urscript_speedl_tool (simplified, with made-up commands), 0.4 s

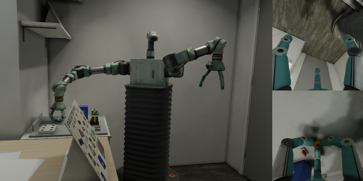R -533 452 1574, 0 100 0, -76 0 66, 19, tips 0 -18 131, 16 9 131, -15 8 132. L 470 136 1329, 0 100 0, -93 0 36, 142, tips 0 82 147, 71 -41 147, -71 -41 147. Base. Camera 470, 0 13 99, 100 -3 0

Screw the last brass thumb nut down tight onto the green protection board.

right: speedl(in_tool([-0.002, 0.000, -0.047, 0.00, 0.00, 0.00]), a=5)
right: rq_move(247)
right: set_thumb([0.000, 0.000, 0.000])
right: set_index([0.000, 0.000, 0.000])
right: set_middle([-0.003, 0.001, 0.003])
left: speedl(in_tool([0.000, 0.000, 0.000, 0.00, 0.00, 0.00]), a=5)
left: rq_move(0)
left: set_thumb([0.000, 0.000, 0.000])
left: set_index([0.000, 0.000, 0.000])
left: set_middle([0.000, 0.000, 0.000])
set_base([0.000, 0.000, 0.000])
